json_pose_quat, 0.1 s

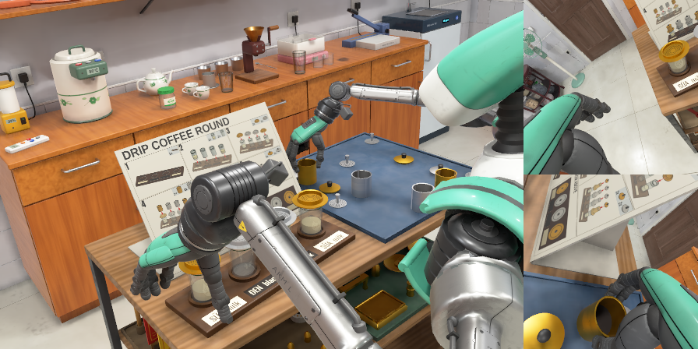R 648 -294 65, 0 -1 -100, 67 74 0, 46, tips 15 16 124, 24 77 125, 6 77 125, -10 40 58, -21 40 53. L 350 447 243, 0 0 -100, -100 1 0, 96, tips 15 12 123, 21 -106 124, 4 -106 125, -13 -107 122, -28 -104 102. Base. Camera -84 818 685, 56 -70 -43, -80 -60 -7
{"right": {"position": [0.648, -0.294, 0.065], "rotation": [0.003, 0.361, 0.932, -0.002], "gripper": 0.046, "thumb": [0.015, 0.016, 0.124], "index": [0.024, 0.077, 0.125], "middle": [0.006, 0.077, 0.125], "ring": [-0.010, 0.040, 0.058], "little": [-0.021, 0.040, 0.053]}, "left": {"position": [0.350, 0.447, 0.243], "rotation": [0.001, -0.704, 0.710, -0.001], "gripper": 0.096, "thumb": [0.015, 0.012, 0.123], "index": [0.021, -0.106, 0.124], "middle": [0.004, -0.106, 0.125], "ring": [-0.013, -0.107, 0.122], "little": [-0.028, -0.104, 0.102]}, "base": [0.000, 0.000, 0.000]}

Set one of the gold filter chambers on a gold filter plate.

{"right": {"position": [0.644, -0.293, 0.106], "rotation": [0.002, 0.357, 0.934, -0.002], "gripper": 0.032, "thumb": [0.016, 0.031, 0.122], "index": [0.023, 0.069, 0.124], "middle": [0.006, 0.070, 0.123], "little": [-0.021, 0.041, 0.052]}, "left": {"position": [0.349, 0.447, 0.243]}}
